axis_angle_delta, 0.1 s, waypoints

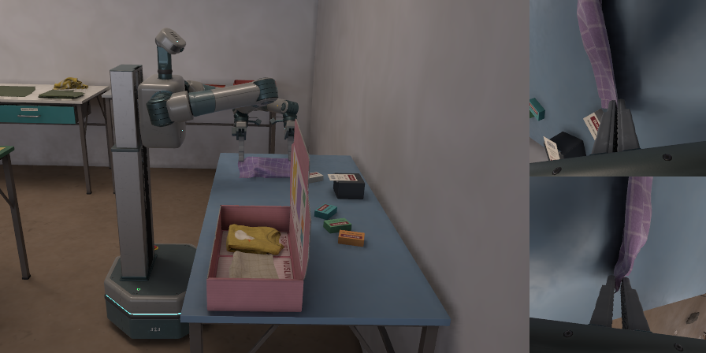R 399 -35 64, 1 -57 -82, 1 -82 57, 11. L 635 -23 67, 1 -57 -82, -2 82 -57, 2. Base. Camera 405 -2135 752, 5 94 -34, 100 -4 3

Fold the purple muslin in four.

right position: 0.0 2.0 -1.4; rotation: 0.90 -0.33 0.27 0.2; gripper: 0.6
left position: -0.1 2.1 -1.6; rotation: -1.00 0.08 0.00 2.9; gripper: 0.4
base: 0.0 0.1 0.0
